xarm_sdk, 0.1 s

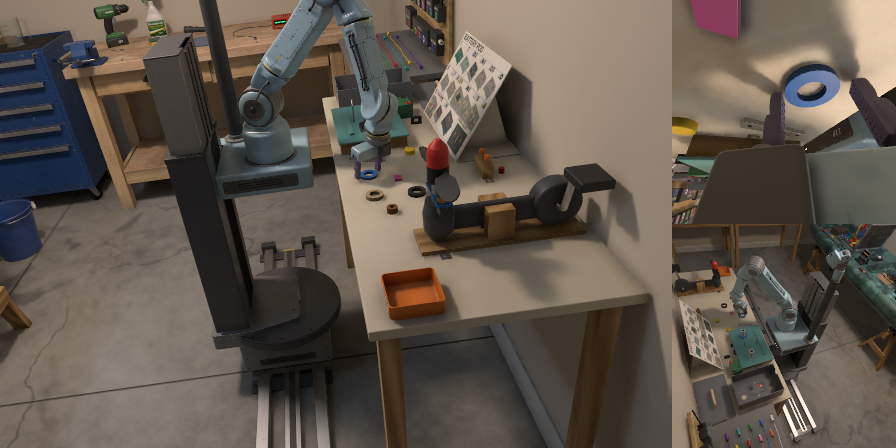R 370 -186 840, -9 15 -98, -86 -50 0, 62. Base. Camera 214 -1606 1539, 1 85 -52, 99 -8 -11
arm.set_servo_cartesian([369.8, -186.4, 839.7, 179.9, 10.0, -59.9])
arm.set_gripper_position(727)
base.move(0.0, 0.0, 0.0)

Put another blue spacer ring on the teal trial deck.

arm.set_servo_cartesian([369.8, -186.6, 834.8, 180.0, 9.9, -59.9])
base.move(0.0, 0.2, 0.0)
